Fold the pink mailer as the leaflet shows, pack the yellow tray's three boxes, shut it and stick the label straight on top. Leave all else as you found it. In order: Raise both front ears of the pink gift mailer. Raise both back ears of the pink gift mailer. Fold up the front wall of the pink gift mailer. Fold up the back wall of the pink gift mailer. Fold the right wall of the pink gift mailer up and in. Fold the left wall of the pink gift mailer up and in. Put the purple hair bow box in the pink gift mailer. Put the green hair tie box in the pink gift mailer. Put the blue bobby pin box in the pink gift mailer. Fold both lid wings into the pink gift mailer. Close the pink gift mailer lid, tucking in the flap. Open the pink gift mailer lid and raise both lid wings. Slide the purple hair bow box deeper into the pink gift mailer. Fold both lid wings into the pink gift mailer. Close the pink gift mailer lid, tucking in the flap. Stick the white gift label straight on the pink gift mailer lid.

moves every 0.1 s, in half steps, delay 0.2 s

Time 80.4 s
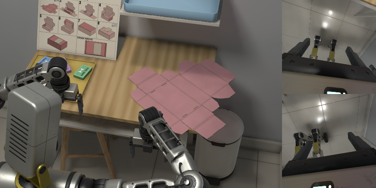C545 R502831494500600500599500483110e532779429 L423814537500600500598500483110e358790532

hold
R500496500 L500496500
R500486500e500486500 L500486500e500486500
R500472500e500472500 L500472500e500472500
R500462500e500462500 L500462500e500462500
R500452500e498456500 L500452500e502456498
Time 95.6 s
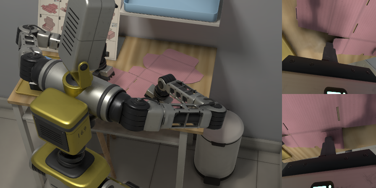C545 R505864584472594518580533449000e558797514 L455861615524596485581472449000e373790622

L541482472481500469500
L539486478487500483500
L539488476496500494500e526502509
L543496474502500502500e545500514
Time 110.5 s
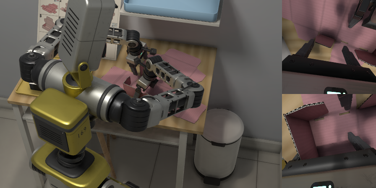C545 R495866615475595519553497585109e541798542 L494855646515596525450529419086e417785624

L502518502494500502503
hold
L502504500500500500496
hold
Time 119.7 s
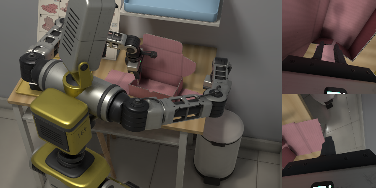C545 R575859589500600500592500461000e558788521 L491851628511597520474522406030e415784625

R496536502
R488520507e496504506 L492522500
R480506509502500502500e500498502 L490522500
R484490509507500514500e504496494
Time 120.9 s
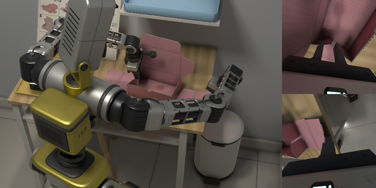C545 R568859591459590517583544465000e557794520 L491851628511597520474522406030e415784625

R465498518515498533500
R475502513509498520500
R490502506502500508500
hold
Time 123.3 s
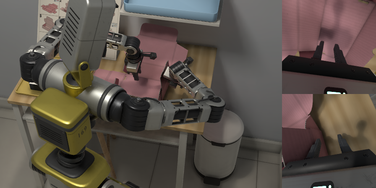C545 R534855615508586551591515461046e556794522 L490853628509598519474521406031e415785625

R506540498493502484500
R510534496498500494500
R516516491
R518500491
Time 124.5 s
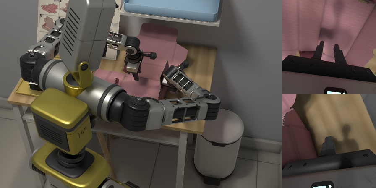C545 R538862614520587546592500461000e554796525 L490853628509598519474521406031e415784625

R507484480 L480516499490502506540
R514468455 L458532500478504511540e480510503
R519454435 L450538502475506513540e476512503
R519448425500498500500 L454538502477506513500
R511452425498486500500 L472538499484502509500
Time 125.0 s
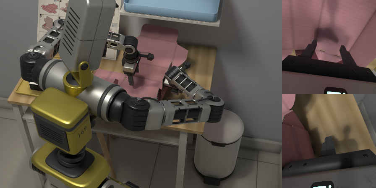C545 R539858607520587546592500461000e557794520 L485857628505599509471510405071e413786625

R499460432494472498500 L490536500
R489466436494464498500 L500534500
R485470439494462498500 L500528500
R483472437494462498500 L500516498
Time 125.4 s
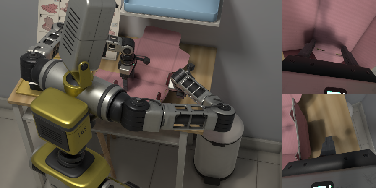C545 R541847590513588547597498477000e564786500 L480866628500600500469500405079e411790625

R479472441492462498500e503470442 L500516498500502500500
R468474449492462500500e500472460 L502516496500504500500
R454478462494462500500 L506516494500506500500
R441488489494462498500 L514516491500512500500
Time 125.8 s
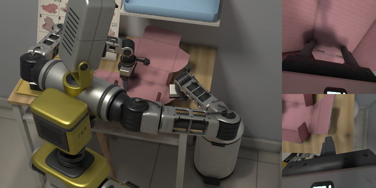C545 R535841577501590544600496506000e564780488 L480866628500600500469500405079e411791625

R435496515492462498500 L521516485500518500500
R433502531492462498500 L525516483500520500500
R437506535494462498540 L527516481500520500500
R440510537494462500540 L527516481500520500500
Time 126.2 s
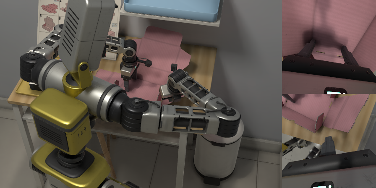C545 R523839577491592539595496531000e565779492 L482866627500600500461500408079e413791624

R442512537494462500540 L523516483500518498500
R444520538494462498540e487504575 L517516485498514498500
R446526538494462498540 L513516487500510500500
R450530540496464498530 L510516490500506500500
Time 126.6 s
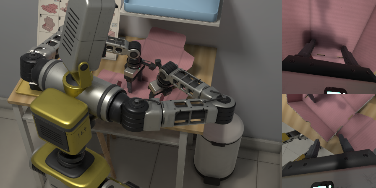C545 R509842585481594530580497560080e562781512 L487866624500600500449500414079e418791622

R454534540496464500500
R458534538494464500500
R461530534494468498500
R477518521498482498500
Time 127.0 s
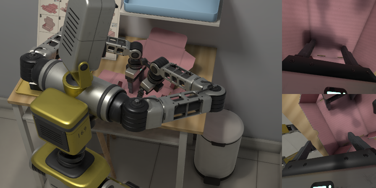C545 R498849594475595520560499580110e556785527 L488866624499600500447500415079e419791622

R494506508500494500500
hold
R502500500
R500500500
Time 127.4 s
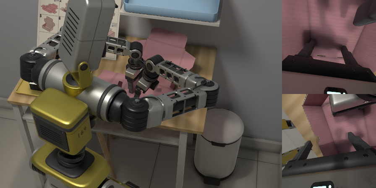C545 R495851596474595516553500585110e553786532 L488866624499600500447500415079e419791622

hold
R508514500500492500500
R522534497500478500500
R526544501500478500500
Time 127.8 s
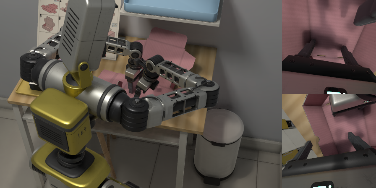C545 R495852596474595516551500586110e553787531 L488866624499600500447500415079e419791622

R519540513500488500500
R513526521
R513504525
R515492529e495488514
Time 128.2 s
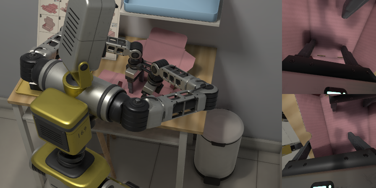C545 R499860598472595513542500591110e552791532 L488866624499600500447500415079e419791622

R515494531
R517504533
R517512531
R513524525 L502510496
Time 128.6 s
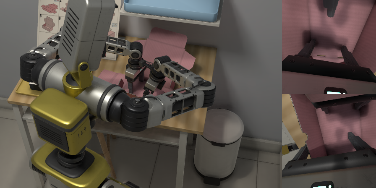C545 R502859604472595513542500591110e550789535 L488866624499600500447500415079e419791622

R509532518 L502500496
R504538510 L500482500500498498505e496484506
R502542504 L499456514500492498500
R498534500 L501440534500486500500
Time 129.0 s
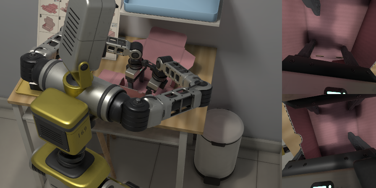C545 R504865608472595513542500591110e548793538 L488865623500600500447500415084e419790623

R498532496 L508440556498484500500
L509450568498486500500
L499462566500492500500
L484478553
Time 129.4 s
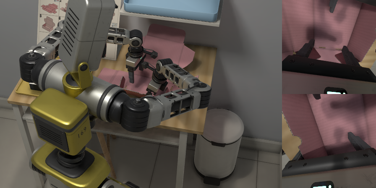C545 R504866609473595516543497590110e548793537 L489852633500600500457500410084e419784624

L470494535
L471504519
L484506507
hold
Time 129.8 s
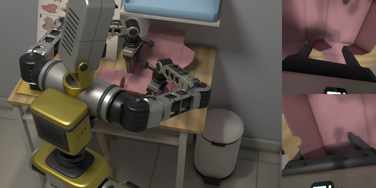C545 R504866609473595515543497590110e548794537 L484849641501600500458501409084e414783625

hold
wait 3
L502504506
L504506506
hold
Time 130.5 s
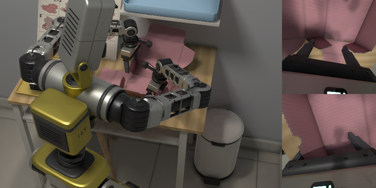C545 R504866609473595515542497590110e548794537 L483849641500600501458501409084e414783626

hold
hold
R500530500494500502493 L508500506506496498500
R500530502494500502486 L514498509512492495510
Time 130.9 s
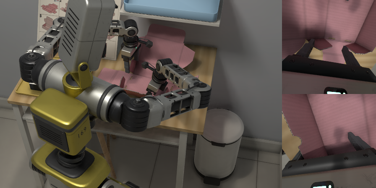C545 R504866609473595515542497590110e548794537 L483849641500600500458501409084e414783625

R502530504 L515506519514492495500e504492500
R500530502494498502492 L513512523512492493500
R502530506 L503512520508494496500
R500530502494498502494 L493510512
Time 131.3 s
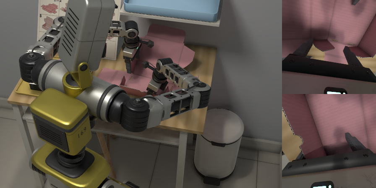C545 R505866610474595516543497590087e547794538 L486850644504599510463511408094e415782625

R502530506 L490508510
R502530504 L490508508
L494506504
hold
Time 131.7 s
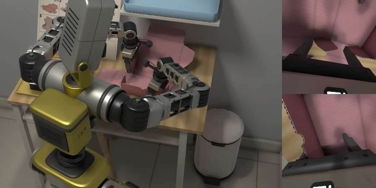C545 R506866612474595516542497591081e546794539 L484851646505599512464513407094e412783626

hold
hold
L498508498
L494510492
L491504486494500502500
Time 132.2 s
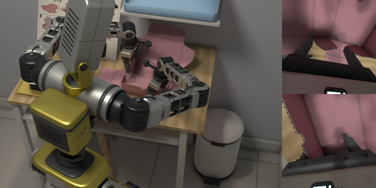C545 R506866612473595516542497591081e546794539 L483851646505599512464512407094e412783626

L491494482488500505500
L491490478484500507500
L489490474484500509500
L489494468486500507500
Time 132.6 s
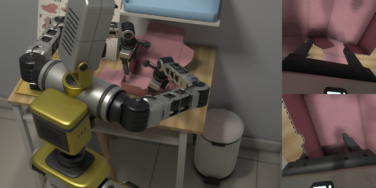C545 R506866612473595516542497591081e546794539 L481850642502600505464505407095e411782626

L489498466490500504500
L489504466492500502500
L489508468496500502493
L495512480500500500500
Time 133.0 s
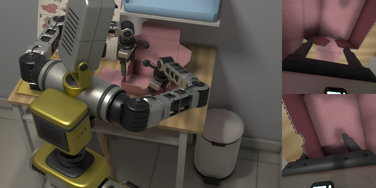C545 R506866612473595516542496591080e546794539 L479848634499600498464498407095e409782627

L502512494504500498495
L504512502e500498500
L504514504500500500495e506498500
L504518504
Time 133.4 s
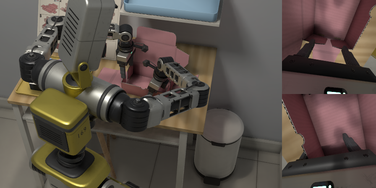C545 R506866612473595516542496591080e546794539 L478849632500600501464501407083e407782627

L502524504
L500530502
L498534502
L498536500
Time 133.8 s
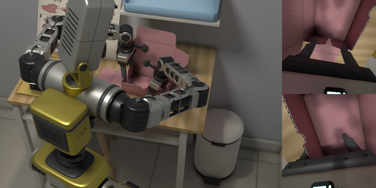C545 R506866612473595516542496591080e546794539 L479849632501600501464501407077e408782627

hold
hold
L498536500496500502493
hold
L498532502498500502500
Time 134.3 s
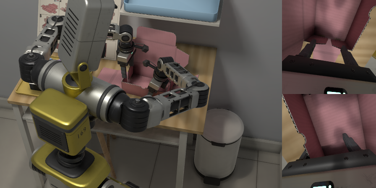C545 R506866612473595516542496591080e546794539 L479849632501600501464501407068e408782627

hold
R498522496
R498508496
R498490492
R493470486
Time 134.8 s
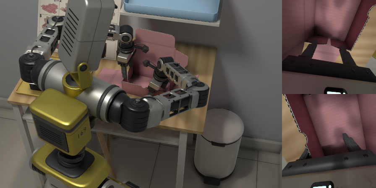C545 R506866612473595516542497591081e546794539 L479849632501600501464501407069e408782627

R496446490e516466493
R500430494498500502500e518458493
R502426498496508504500e516460493
R506434500492520506500
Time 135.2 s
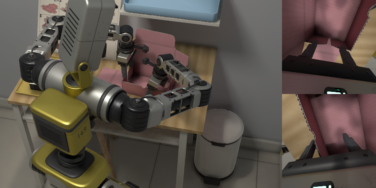C545 R505859610473595514542499591081e548790538 L479849632501600501464502407069e408782627

R512444501490528508500
R524454499488534509500
R536466496488534509460
R546480496490534508460
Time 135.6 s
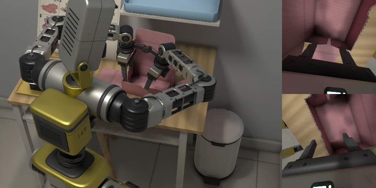C545 R507843609471595514556505583081e552782535 L479849632501600501464502407069e408782627

R552488496490534510460
R556492496488534511460
R556494496488534509500
R556494498490534508500
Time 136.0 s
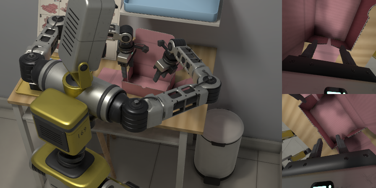C545 R517837607468594515575515565024e555781530 L479849632501600501464502407069e408782627

R556494498490534508500e511488479
R556496496488534509500
R556494496488534509500
R554496494490534508500
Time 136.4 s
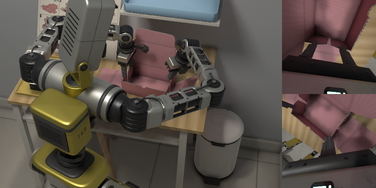C545 R529835606466593516587525542000e558779526 L479849632501600502464502407069e408782627

R556498492490534508500
R556502492490532508500
R556502492490532508500
R554504490488534509500
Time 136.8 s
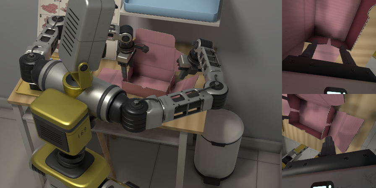C545 R541834604465592518593533516000e559779522 L479849632501600501464502407069e408782627

R556506488488534509500
R556508490490534508500
R546518492490534508500
R532536497490534508500
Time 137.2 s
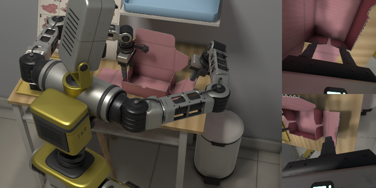C545 R552834601464591521592539490000e560779519 L479849632501600501464502407069e408782627

R514550501492526506500e498514502
R498556506e496512506
R492546506e496514508
R494524506
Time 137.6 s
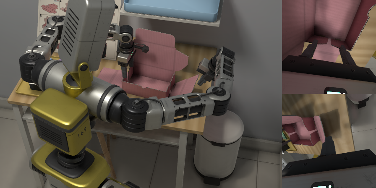C545 R558842600463590523585543468000e560782519 L479849632501600501464502407069e408782627

hold
hold
hold
hold
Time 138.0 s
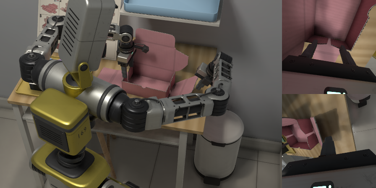C545 R556846601464590523585542468000e560784519 L479849632501600502464502407069e408782627

hold
R504504504
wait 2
R500504504
hold
R498504506500500502500
